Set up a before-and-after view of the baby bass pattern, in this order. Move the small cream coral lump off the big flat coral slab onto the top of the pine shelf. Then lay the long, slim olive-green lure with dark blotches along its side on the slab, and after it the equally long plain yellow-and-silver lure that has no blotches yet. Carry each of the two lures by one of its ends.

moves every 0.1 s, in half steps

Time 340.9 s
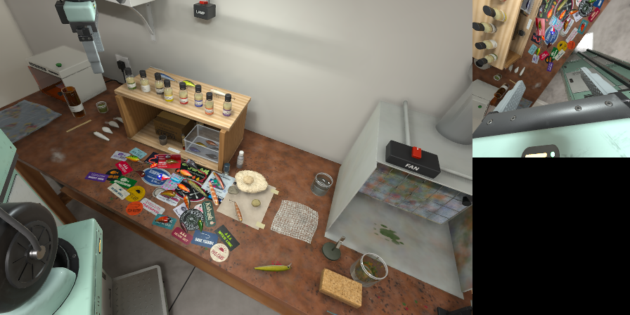C546 R420572395500600500534500406110e426487314

hold
R505504491
R512514477
R528528458500498500500
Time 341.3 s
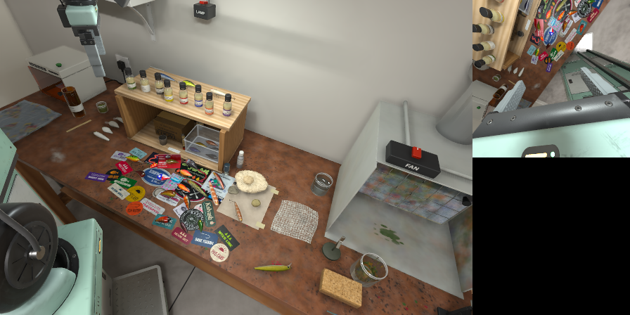C546 R421574392500600500534500406110e426486313

R540542440
R555554429501496497500
R562560426501492497500
R571566431501490497500
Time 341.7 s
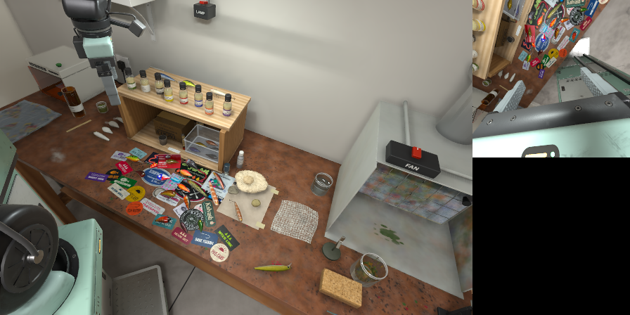C546 R432585379501600501538500408110e429484306

R575570436501488497500
R578572447501488497500
R582572457501488497460
R586574468501490497460
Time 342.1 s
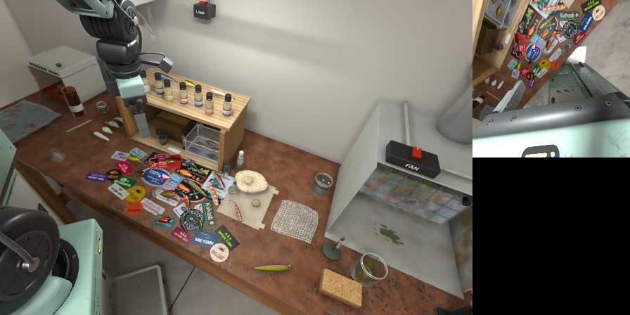C546 R448599369502600502546501411110e433484305

R588576476500490496460
R589576488500488496460
R591576498501488497489
R592576507501488497500
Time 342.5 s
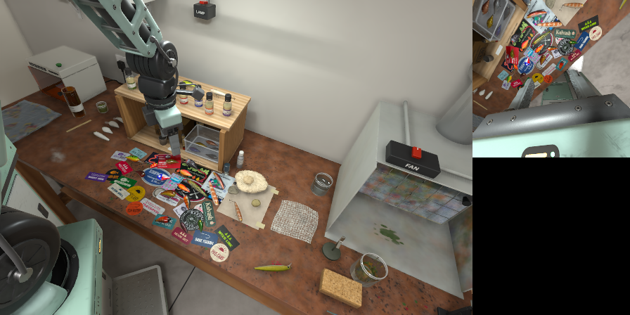C546 R466615367504600502552500415070e441488316

R590574516501490497500
R589574525503488497500
R589572530503490497500
R588570534503490497500
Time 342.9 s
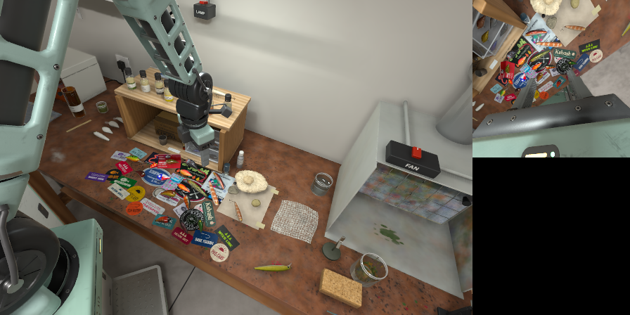C546 R484629372505600504558500419063e454498328

R587568537501488497500
R586568539503488497500
R588570539503488497500
R587570541503488497500
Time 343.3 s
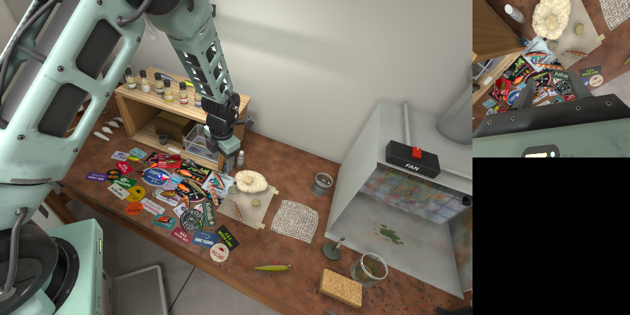C546 R502644380506600505565500424063e469512337

R587568541503490497500
R586568539503490497500
R583572536503492497500
R570572531502494499500
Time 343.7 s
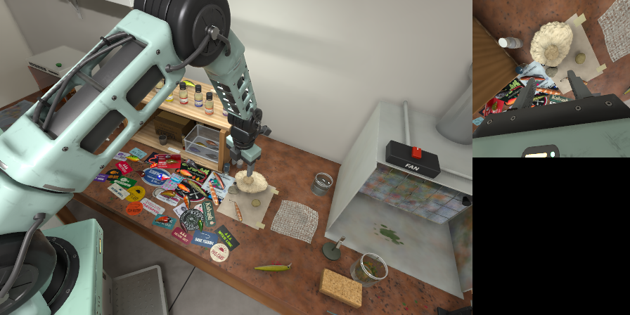C546 R519658388507599507569500428063e482529342

R550568525502496499500
R530556513
R513540505
R503522501
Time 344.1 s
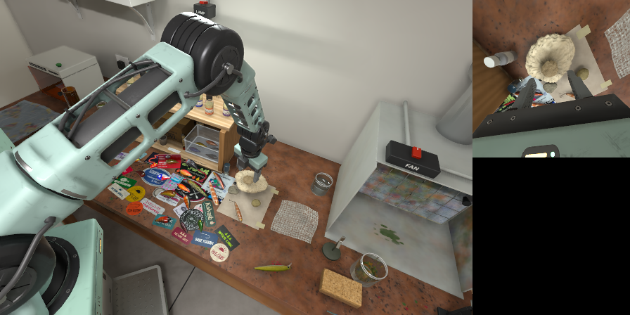C546 R524668390507599508570500429063e488542345

hold
hold
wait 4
R496496500
hold
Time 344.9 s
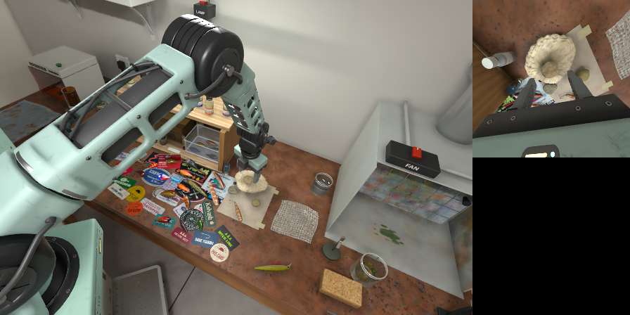C546 R524669390507599508570500429063e488542345

hold
hold
R502508504
R501520508
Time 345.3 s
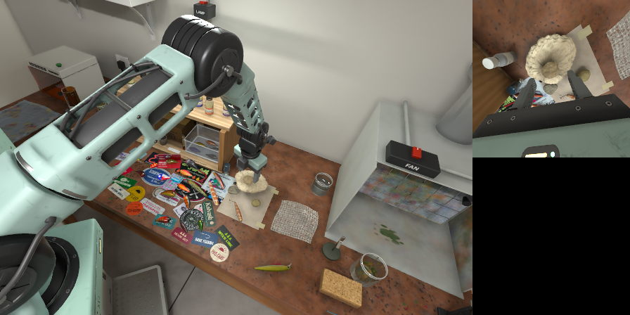C546 R524670391507599508570500429063e488543346

R502534510
R502538510
R500536504
R498526501
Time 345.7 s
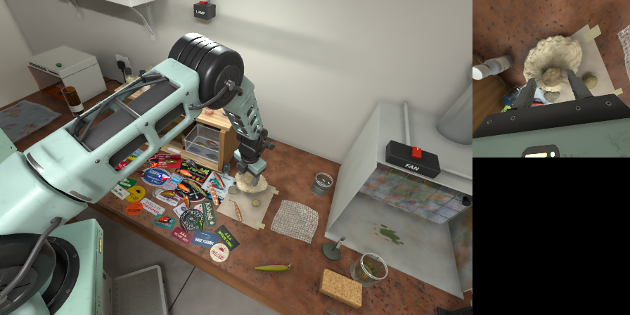C546 R525677392507599507570500429063e489550348

R497512499
hold
hold
R498498501500500500471
hold
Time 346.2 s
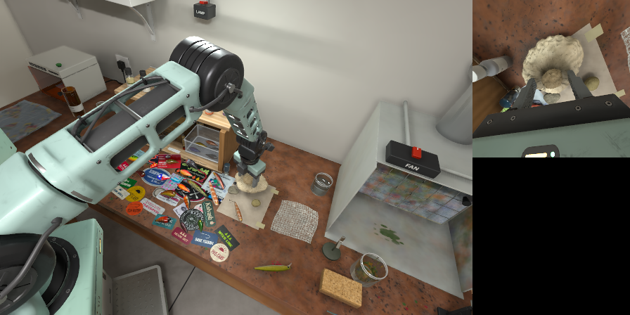C546 R525678392507599508570500429063e489551348

hold
hold
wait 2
R499498498500500500494
hold
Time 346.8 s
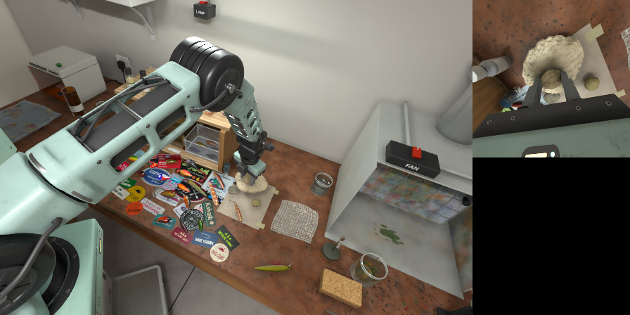C546 R525678392507599507570500429038e489551348

hold
hold
R497484499
R497470499
R498446501
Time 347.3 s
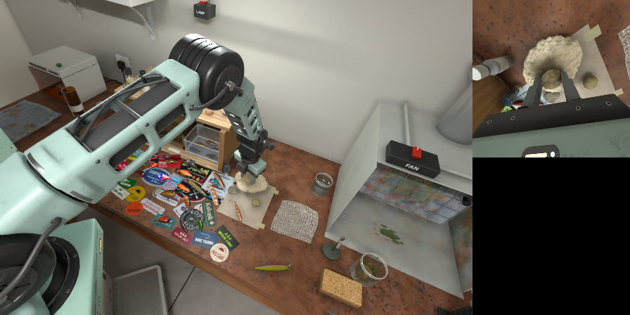C546 R525676392507599508570500429038e489549347

R497434499
R497430499
R497438499
R497452499
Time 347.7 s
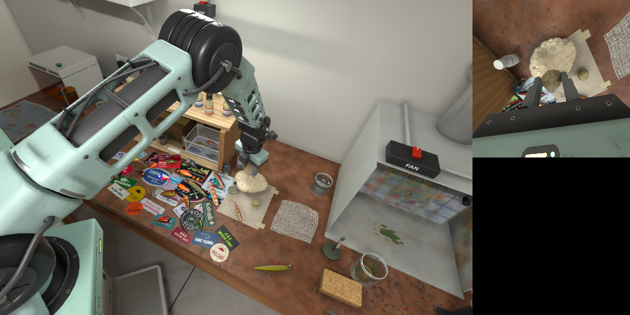C546 R525664392507599508570500429038e487540345

R500466500
R497482499
hold
R497498499
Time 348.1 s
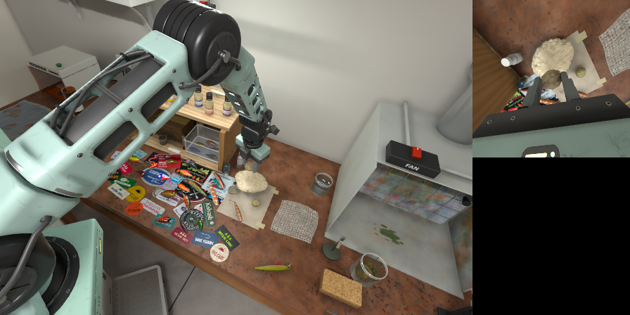C546 R525659392507599507570500429038e486536344

hold
hold
hold
R495482504
R494462511
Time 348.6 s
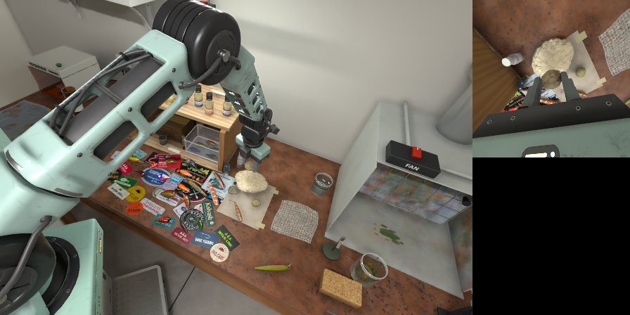C546 R525658393507599507570500429038e486536344

R491434519
R489414524
R487396530
R484392533
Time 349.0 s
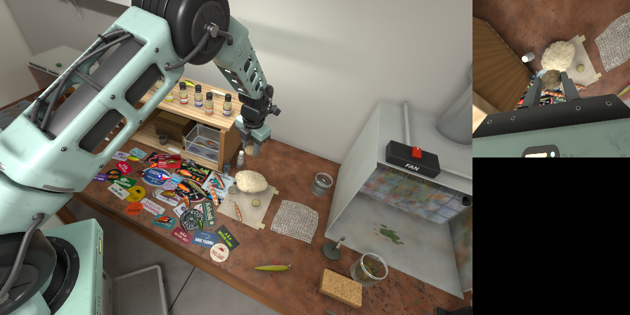C546 R523641398507599508570500429038e481528342

R482390538
R479392544
R476398556
R474410566
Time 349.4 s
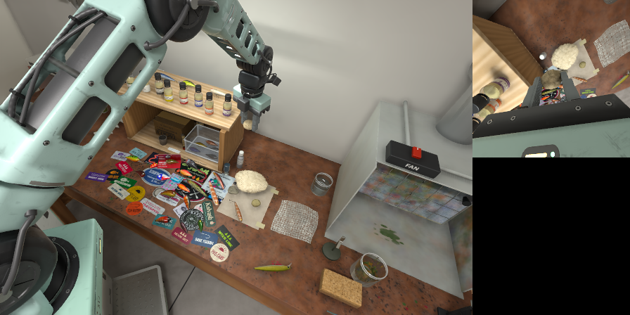C546 R519621407507599507570500429038e475520341

R466430579
R463450592
R458478600
R457498603
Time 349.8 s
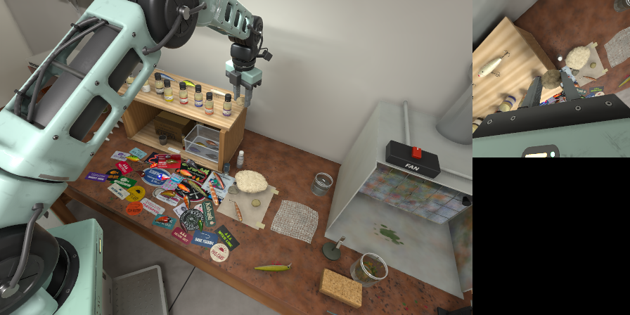C546 R512613426507600507570500429038e470526348

R461526593
R468544577
R481554547
R490550522
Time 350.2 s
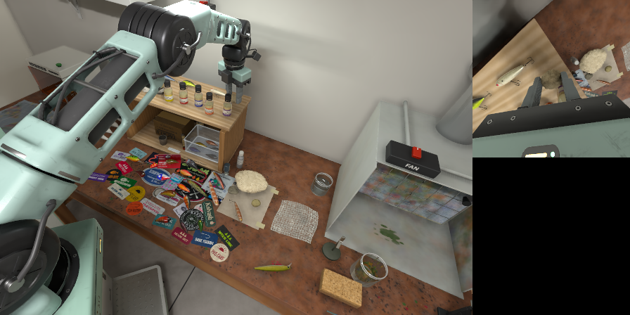C546 R507621439507600507570500429038e468543358

R497540503
R497528499
R499514498
hold
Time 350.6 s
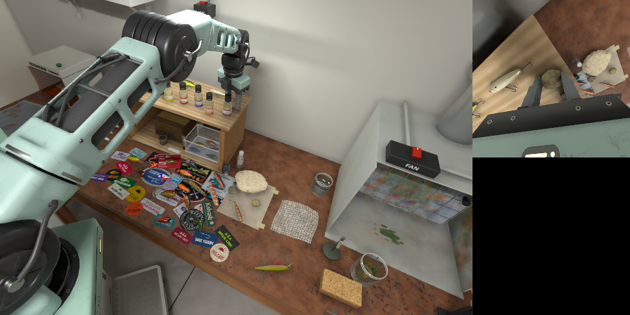C546 R507627439507599507570500429038e468546360

R497498499
hold
hold
R499498498500500500510
R499498498500500500508
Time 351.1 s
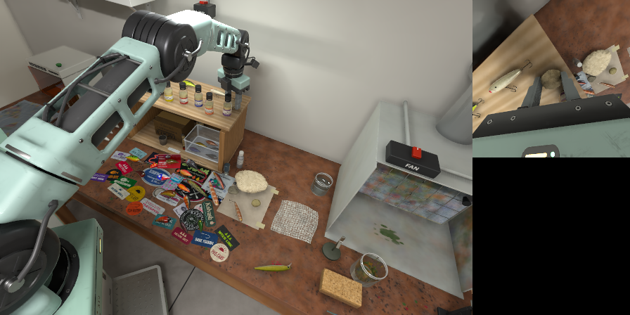C546 R506627439507599507570500429038e468546360

hold
hold
hold
hold
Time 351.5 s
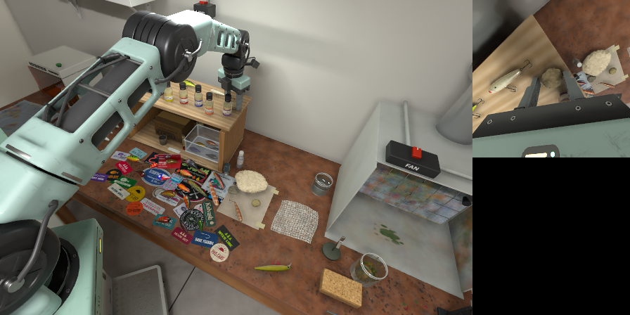C546 R507627439507599507570500429046e468546360

R497488499
R495472498
R507456491
R528448479499498498500
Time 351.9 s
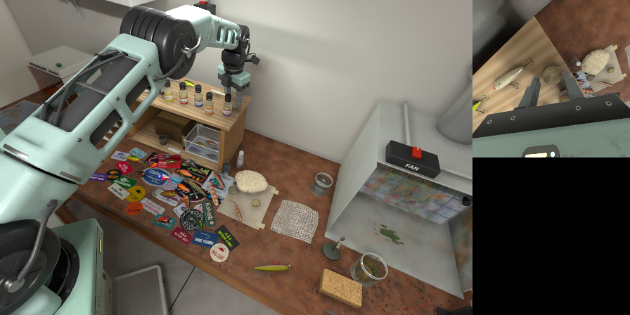C546 R507622439507599508571500429046e468544359

R558456462500490500500
R580476453500480500500
R577500441498470501495
R552512434498464501500
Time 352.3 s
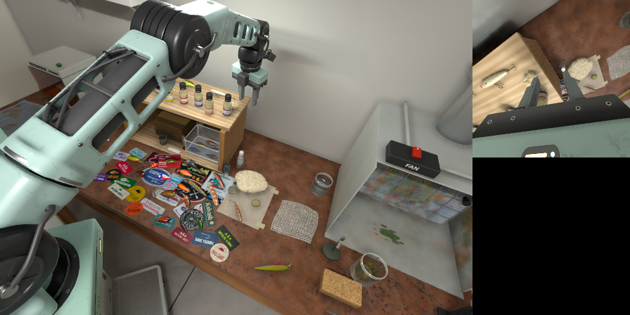C546 R520618430506600508578500438046e476540353

R526516428498460501500
R503522425498460501495
R488524425496460502500
R476526423496460502495
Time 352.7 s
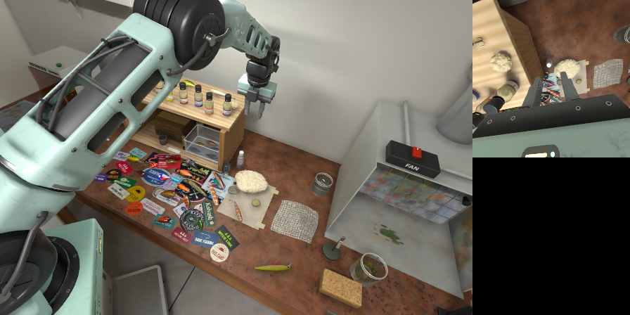C546 R523622416503600508592500461036e480530344

R472526425498460501500
R469528426498460501495
R466528430498458501500
R463532433496460500495
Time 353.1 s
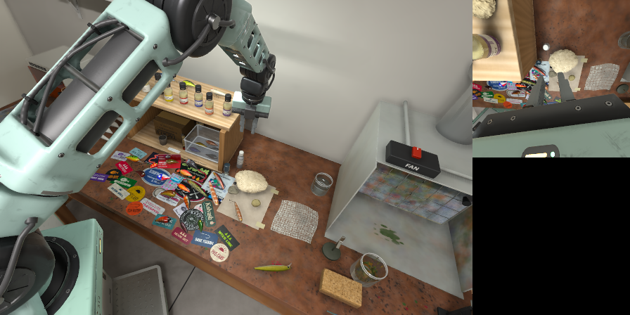C546 R518628402501600507599500488026e482521336

R460534437496460500500
R457540440496460500500
R455542445498460501500
R452548453498460501500
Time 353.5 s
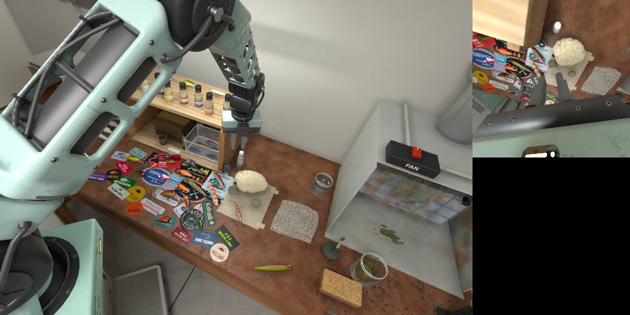C546 R510636390499600505599500516021e483518332

R450550460497460499500
R447556466497458499497
R445556473497460499497
R446560480497460499500
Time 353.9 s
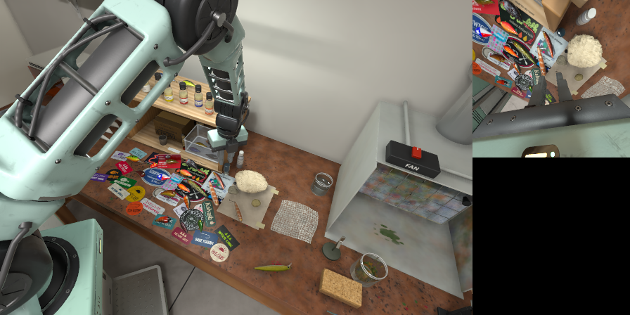C546 R500646383499600503591500542021e484520333

R447560488497460499497
R446562490497460499500
R447566492497460499500
R447576492499460498500
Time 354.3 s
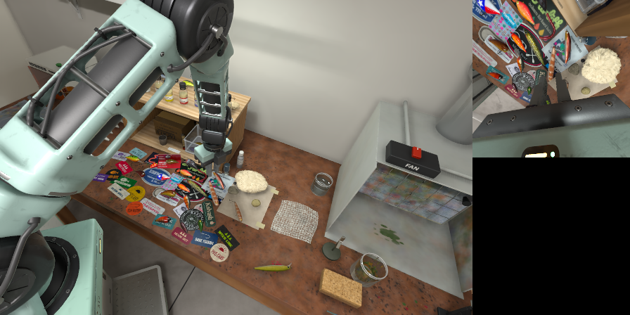C546 R490659381499600501576500565018e482526340

R455582491499468498500
R466580493499478498500
R479566496499488498500
R491546499
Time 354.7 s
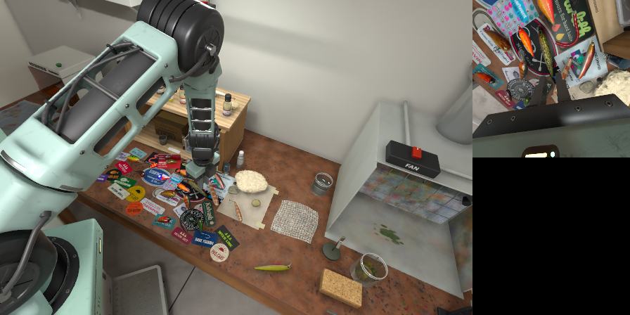C546 R483674380500600500564500577018e479536349

R497524499
R497510499
hold
hold
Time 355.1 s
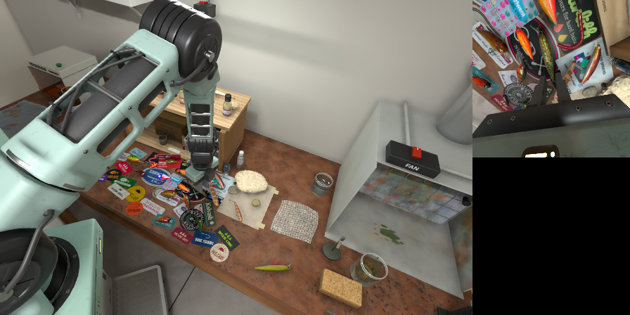C546 R483678380500600500563500577018e479539351

hold
R501508497
R504518494500502500500
R504528494
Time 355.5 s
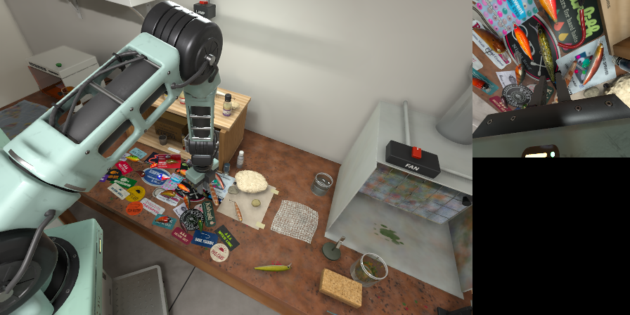C546 R484680379500600500564500577018e479541351

R504530494
R501528497
R499520498
hold
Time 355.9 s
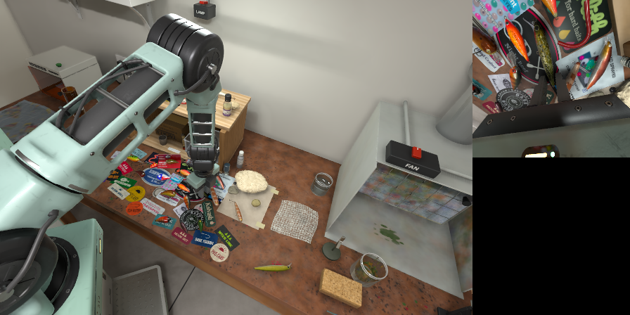C546 R484686379500600500564500577018e480545353

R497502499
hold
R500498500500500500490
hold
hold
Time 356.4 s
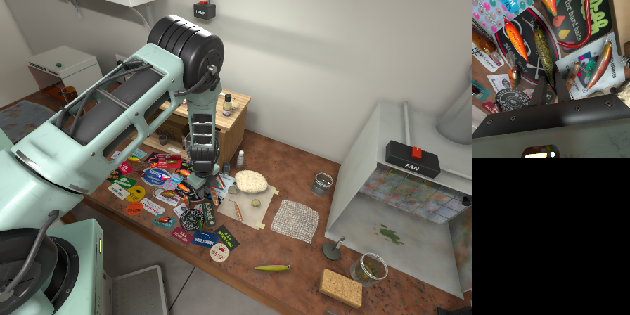C546 R484686379500600500564500577018e480546353

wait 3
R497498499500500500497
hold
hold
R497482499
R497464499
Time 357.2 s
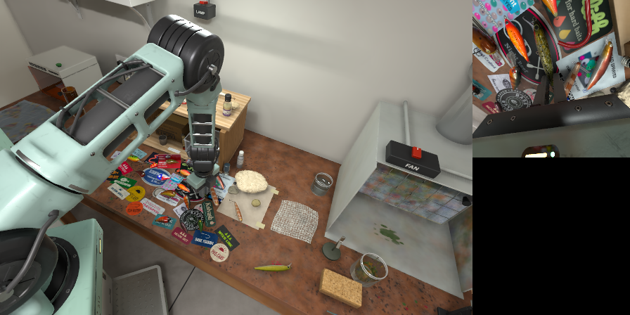C546 R484685379500600500564500577010e480545352

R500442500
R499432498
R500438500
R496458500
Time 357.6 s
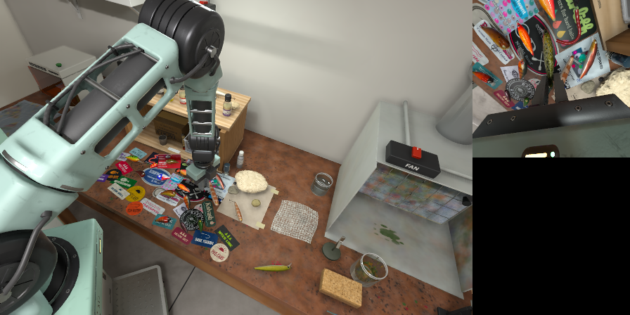C546 R484673379500600500564500577013e480535348

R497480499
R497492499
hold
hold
